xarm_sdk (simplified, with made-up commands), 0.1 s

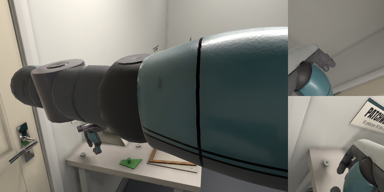R 834 -406 73, -1 1 -100, 36 -93 -1, 19, tips 24 31 133, 25 86 135, 8 54 93. L 839 366 587, 89 -45 -9, -43 -88 19, 119, tips 21 14 152, 30 -130 154, 6 -130 154. Base. Camera 779 415 636, -20 -91 -36, -98 22 -1
right.set_servo_cartesian([833.7, -406.3, 73.4, -179.4, 0.3, 21.4])
right.set_gripper_position(133)
right.move_thumb(24.2, 31.1, 133.3)
right.move_index(25.5, 85.9, 135.2)
right.move_middle(8.2, 54.4, 92.9)
left.set_servo_cartesian([838.9, 365.8, 587.5, 114.7, -77.7, 38.8])
left.set_gripper_position(850)
left.move_thumb(21.4, 13.5, 151.9)
left.move_index(29.9, -129.6, 153.6)
left.move_middle(5.8, -130.1, 154.5)
base.move(0.0, 0.0, 0.0)

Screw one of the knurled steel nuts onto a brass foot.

right.set_servo_cartesian([865.7, -444.7, 57.4, -179.9, -0.2, 15.5])
right.set_gripper_position(131)
right.move_thumb(24.5, 31.5, 132.8)
right.move_index(25.4, 85.8, 135.4)
right.move_middle(8.7, 54.4, 93.0)
left.set_servo_cartesian([839.0, 365.9, 587.7, 114.6, -77.7, 38.9])
left.move_thumb(21.3, 13.5, 151.9)
left.move_index(29.9, -129.5, 153.6)
left.move_middle(5.8, -130.0, 154.5)
base.move(-0.1, -0.1, 0.0)
